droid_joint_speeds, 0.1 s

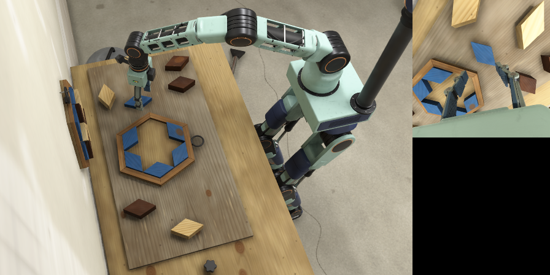R joints 2 58 -24 66 24 61 2, 639 -158 90, -1 1 -100, -49 -87 0, 79. Torso joints 394. Base. Camera 753 865 1509, -18 -48 -86, -96 27 5

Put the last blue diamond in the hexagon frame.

[0.22, 0.24, 0.05, -0.44, 0.01, 0.19, -0.10, 0.43, 0.000, 0.000, 0.000, 0.00]
